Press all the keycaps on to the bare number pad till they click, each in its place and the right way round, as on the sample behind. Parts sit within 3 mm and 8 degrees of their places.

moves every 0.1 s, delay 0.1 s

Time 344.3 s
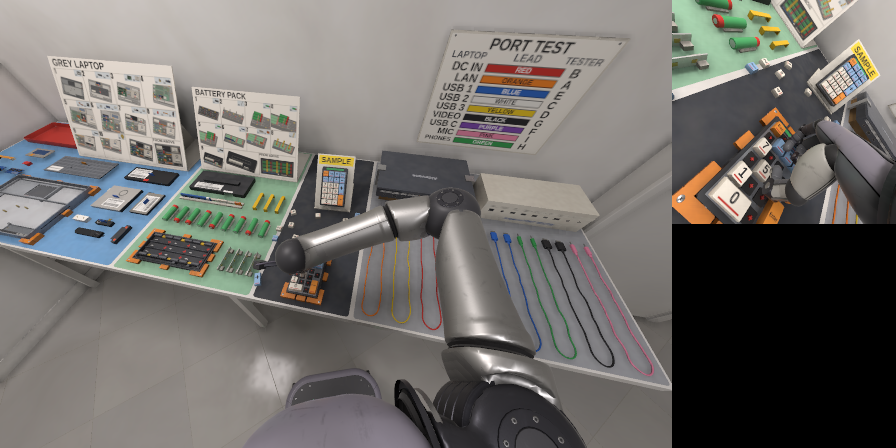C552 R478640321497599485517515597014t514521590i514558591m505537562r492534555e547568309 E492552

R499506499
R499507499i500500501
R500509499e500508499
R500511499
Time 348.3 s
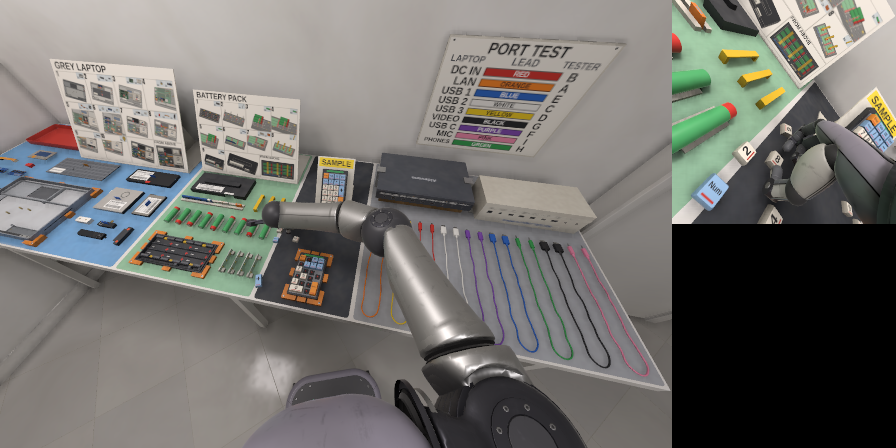C552 R462648364500600500516500599013t514522590i514557592m505537562r492534555e522578307 E492552

R499503499t500503500i500495500
Ri500495500
Ri501495500
Rt500499499i501498499
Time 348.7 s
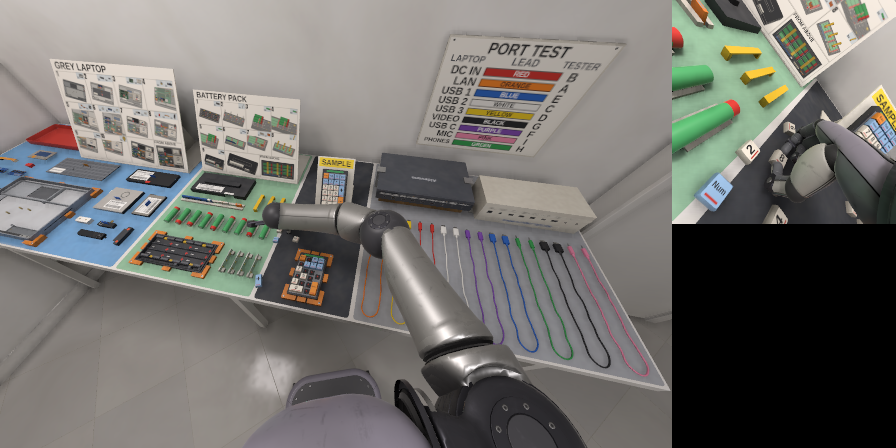C552 R462649364500600500516500599006t515525591i515552592m505537562r492534555e521579307 E492552

R500499499t500501498i500497498m500500498r500500498
R500494499m500500497
R501486498t500505498i500496498r500500497
R503476492m500500497e514486504
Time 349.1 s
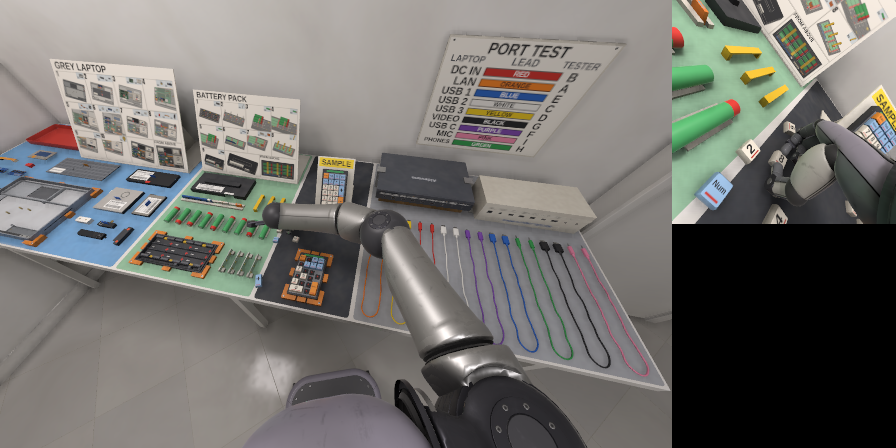C552 R462649364500600499516501599006t515525590i515551592m505537560r492534554e521579307 E492552

R506470482t501503499r500500498e520482506
R513475466500502500500m500500497r500500498e529480506
R519484450r500501498e534482505
R524492436500503500500e535486504
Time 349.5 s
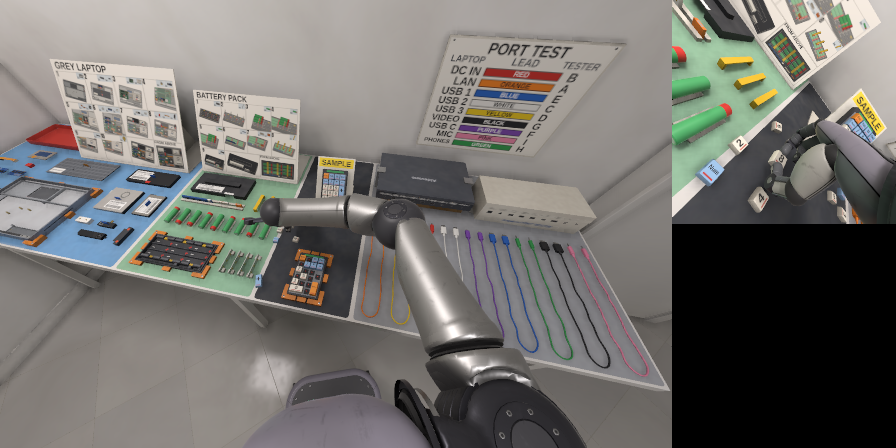C552 R464640358499600500516500599006t515525591i515551592m505537557r492534551e528573308 E492552

R527496428500504499500e533490502
R527499429e526495500
R524501438499503499500e519498500
R517505454e511502500
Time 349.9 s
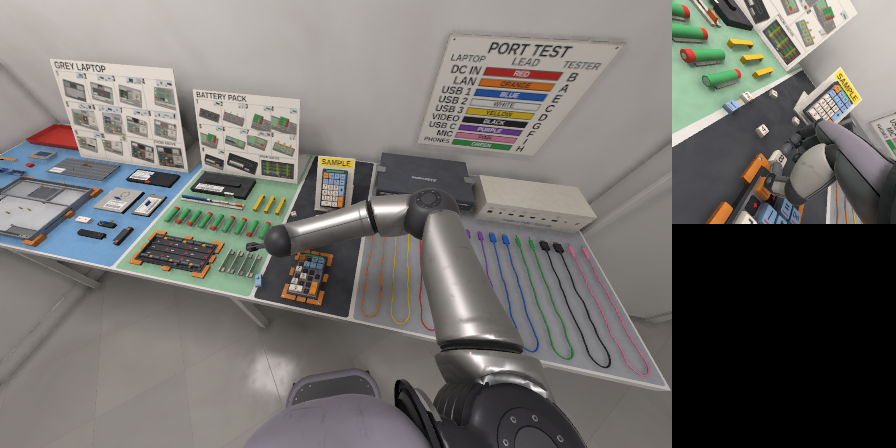C552 R473638335499600501520500598006t515525591i515550592m505537556r492535550e540569309 E492552

R511509470499502500500
R505508484
hold
R500501498500500499500
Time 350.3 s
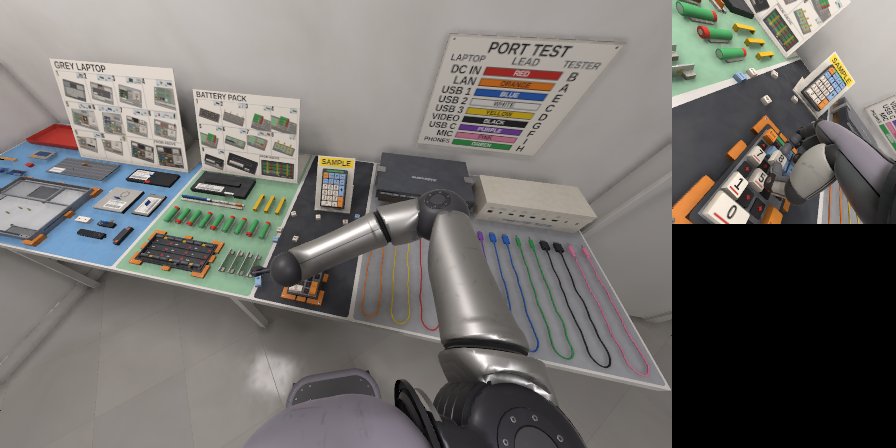C552 R478640322499600500522500598006t515525591i515550592m505537556r492535550e543569309 E492552

hold
hold
R499503499500496500500
R498507499500493500500
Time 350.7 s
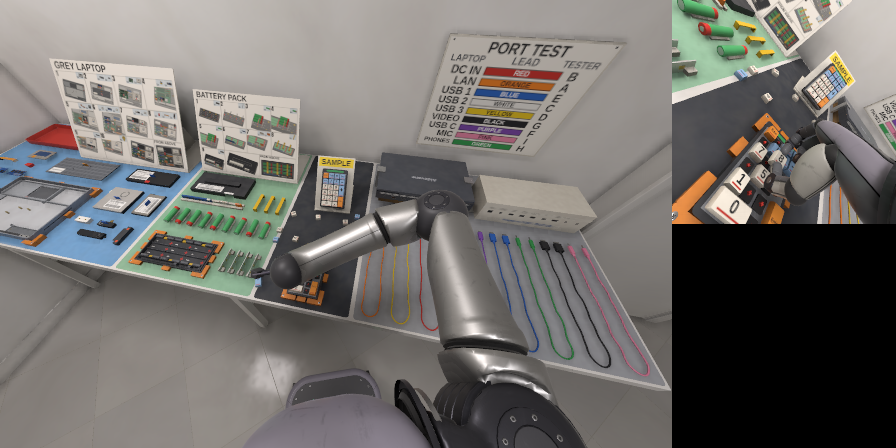C552 R478640322500600500522500598006t515525591i515550592m505537556r492535550e543570309 E492552

R498508499500493500500
R499507499
R499505500
hold
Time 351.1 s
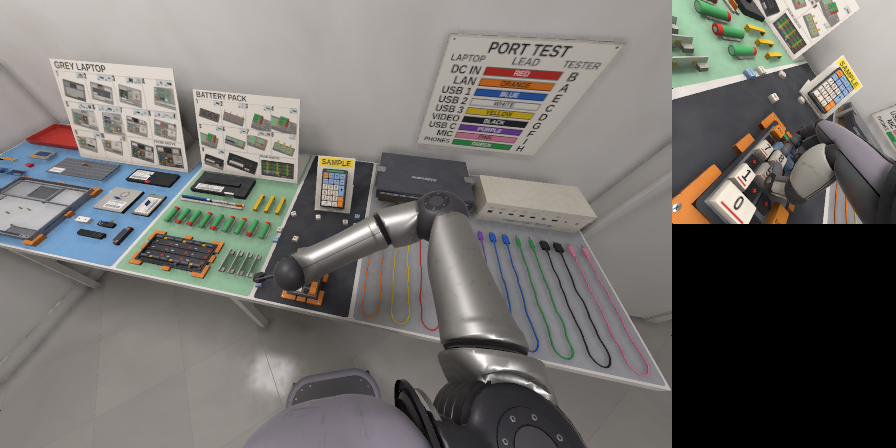C552 R477643321500600500515500599006t515525591i515550592m505537556r492535550e543570309 E492552

hold
Rt499503499i500497499
R499499499t500501500i500499500
R499496500496500500500t500499500i500501500
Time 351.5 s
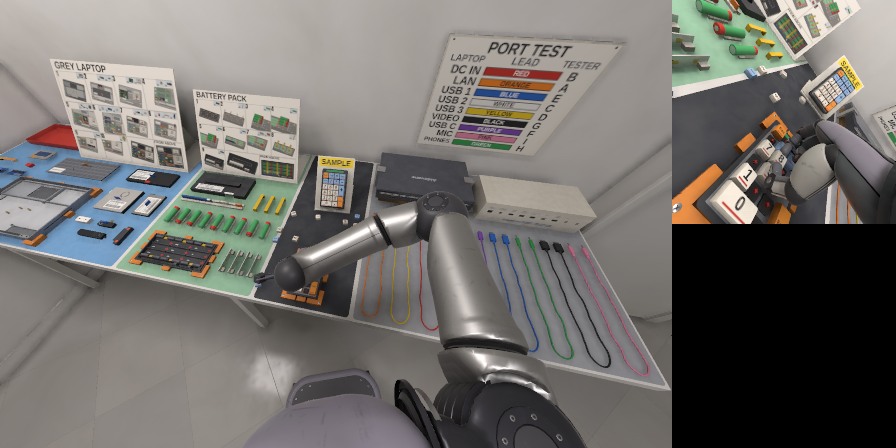C552 R477644322500600500515500599006t515524591i515550592m505537556r492535550e543570309 E492552

R500493499492500501500t500497500i500502500
R502492494489500502500t500496500i500504500
R503494488488500502500t500495500i499507500m500500501r500500501
R503496489t499499500m500500503r500499503
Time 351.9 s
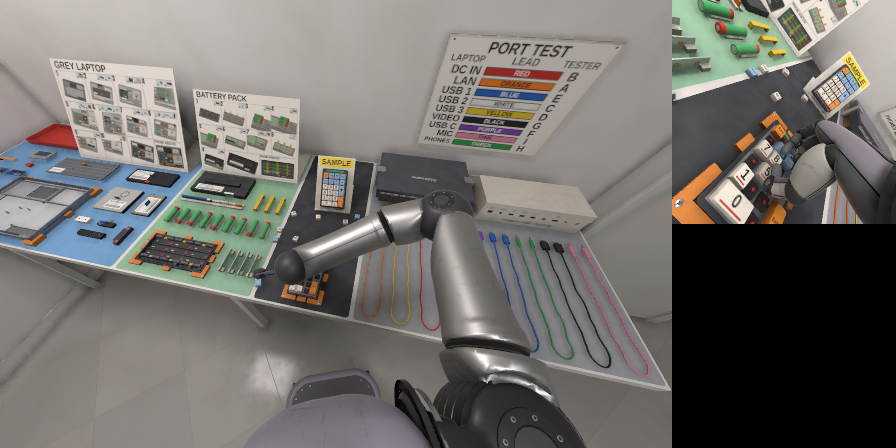C552 R478642321499600492515508599010t515522591i515552592m505537556r492535550e545569309 E492552

R501498494496500500500m500500505r500499504
Ri500501500
R499500499m500500503r500500502
Rm500500502r500500502
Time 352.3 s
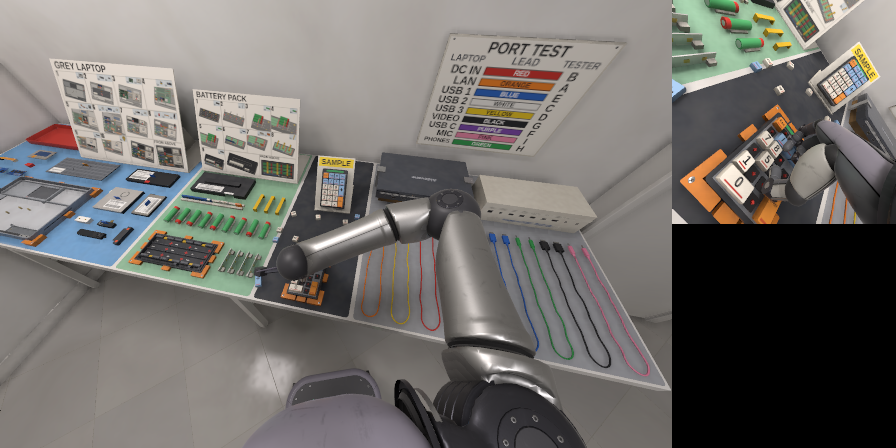C552 R478641318498599485515516598014t514520591i514558592m505536560r492534554e547569309 E492552

hold
hold
R497500496
R495501493e496506500
R495502493
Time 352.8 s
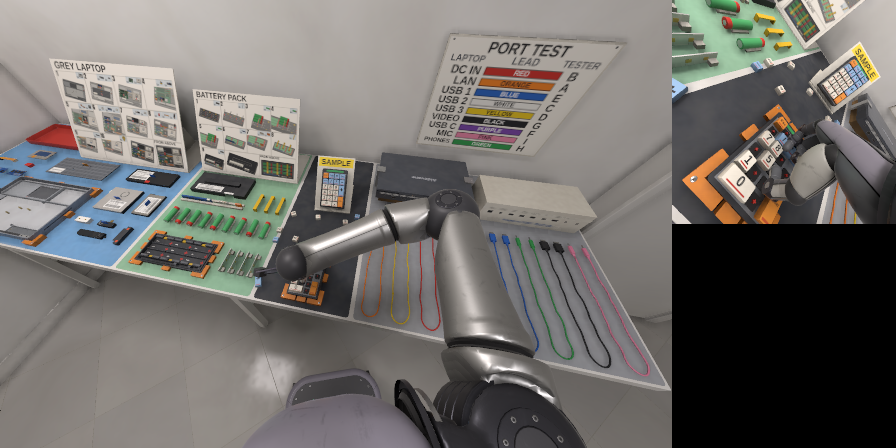C552 R478641317498599485515516598014t514521591i514558592m505536562r492534556e547569309 E492552

R497503496
R499505499
R500506500
R500506500
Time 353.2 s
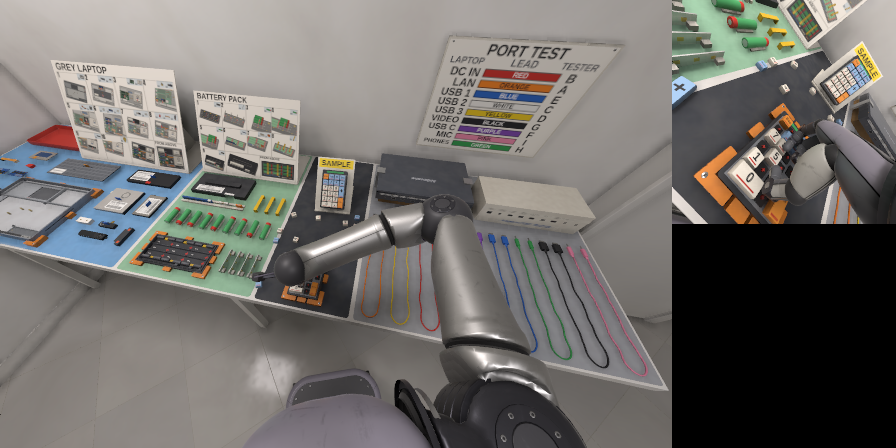C552 R477644316498599485515515598014t514521591i514558592m505536562r492534556e546572309 E492552

R499507499
R499510499499500500500
R499511498
R500511498
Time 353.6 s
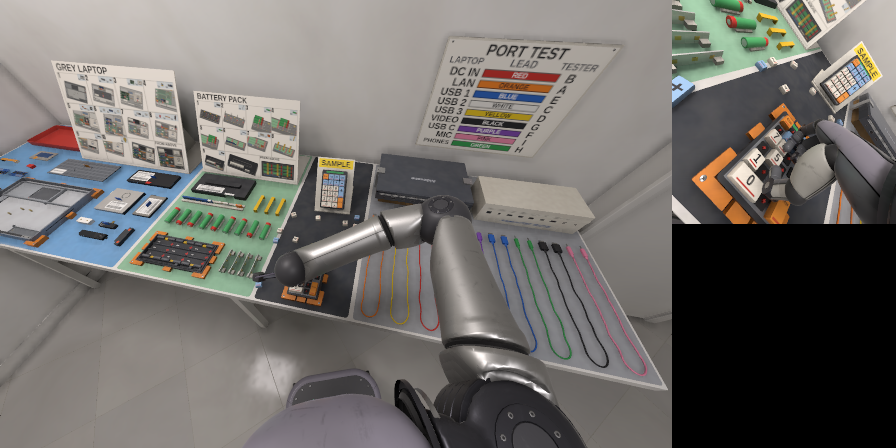C552 R477645317497599486515514598013t514521591i515556589m505536562r492534556e545572309 E492552

Ri499504504
Ri499504505
R499509497i498505506
Ri498506506
R499508497i498507507
R499500497499500499500i498508507
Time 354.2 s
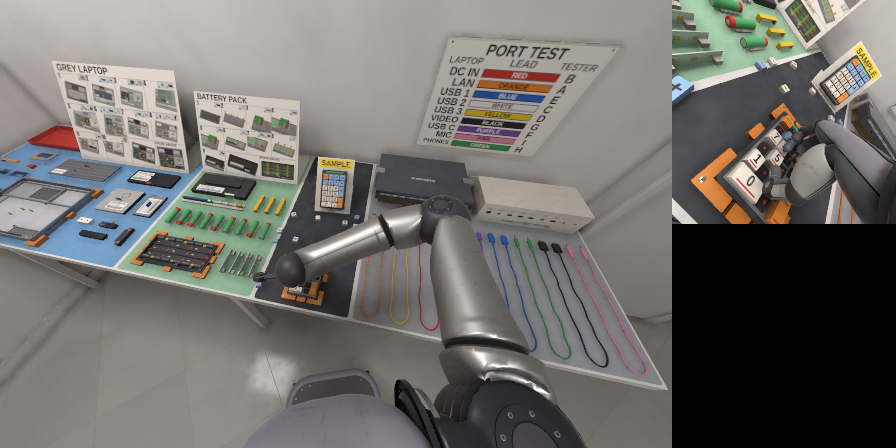C552 R476645317497599487515514598012t514521591i515555589m505536562r492534556e545573309 E492552

R500492497502500499500i498508507
R500486497508500498500i498508505
R499484499513500498500
R497487506511498498500i501498498
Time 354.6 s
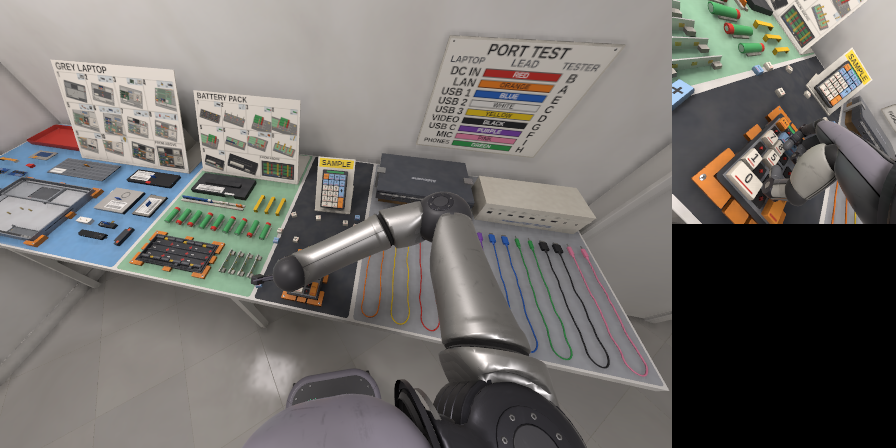C552 R477641316498600493515507599016t514521591i513563596m505536562r492534556e545570309 E492552

R495493517506495499500i501495496e499496500
R490497536501491500500e505499500
R487499554500487500500e505498500
R483499570500482500500i500499499e500498500
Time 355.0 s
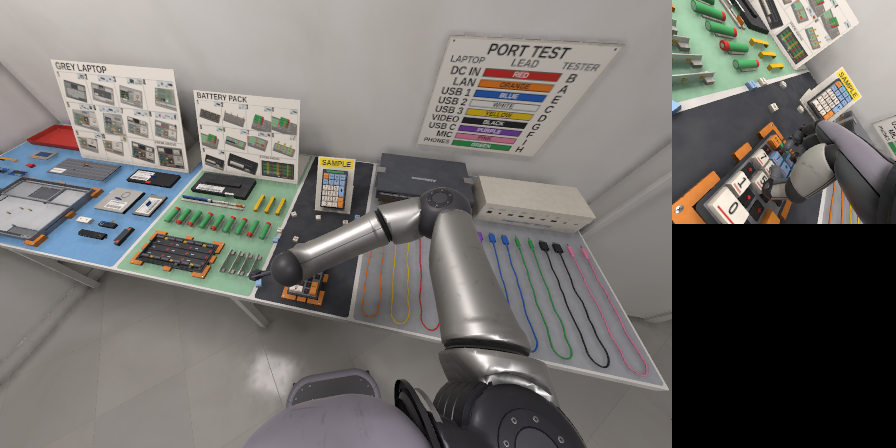C552 R475639325500600500508500600014t514521591i514559592m505536562r492534556e543569309 E492552

R480500579500479500500e493502501
R479499584500478500500e485506501
R479500584501479501500e475512501
R481506576501481501500
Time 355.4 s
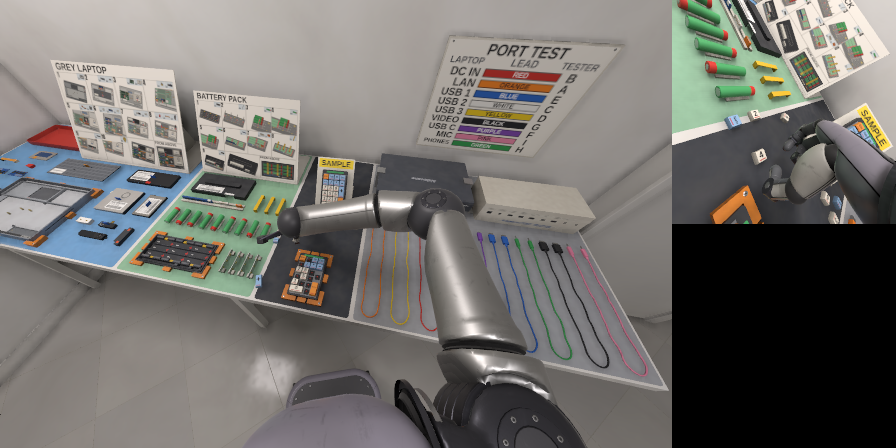C552 R468639353501600499483502598014t514521591i514559591m505536562r492534556e541569309 E492552

R483512566501483501500
R487515549502487501500
R491516532502491501500
R496515516
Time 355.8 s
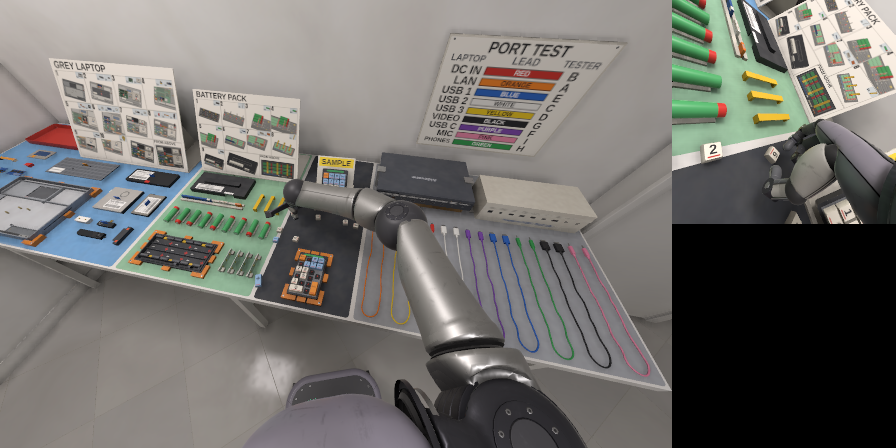C552 R462643375501600499464501593014t514521591i514559591m505536562r492534556e528575308 E492552

R498513506
R499508501
hold
hold
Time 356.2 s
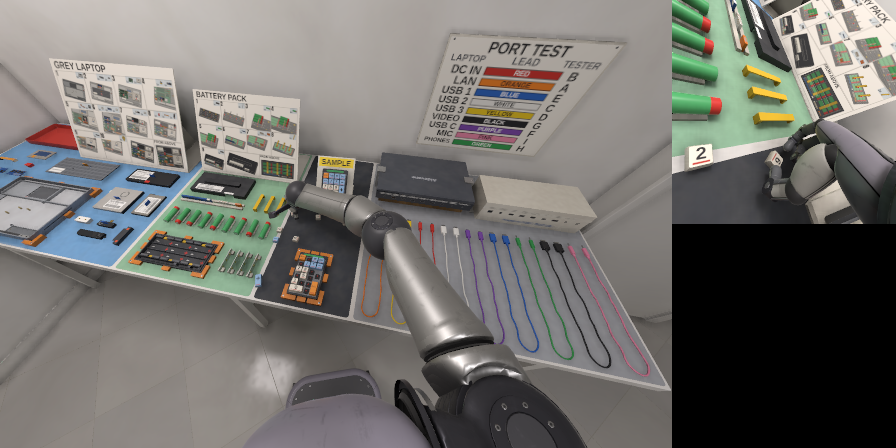C552 R462647378500600500461500592014t514521591i514559591m505536562r492534556e522580307 E492552

hold
R500502500t500504499i500495500
R500505500
R500505500i500495500
R500503499t500502500i500495500
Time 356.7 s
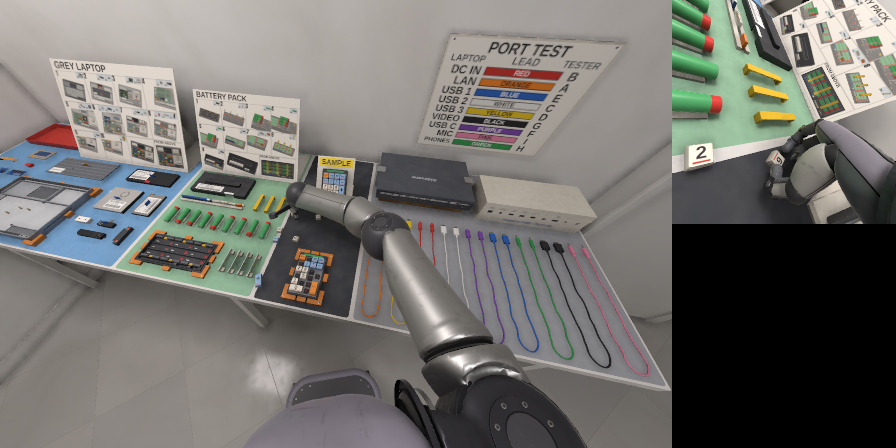C552 R462648379500600500462500592010t514523590i514555592m505536562r492534556e522581306 E492552

Rt500502500i500495500
Ri500495500
Rt500498500i500499499
R500499499t501501499i501497498m500500499r500500498
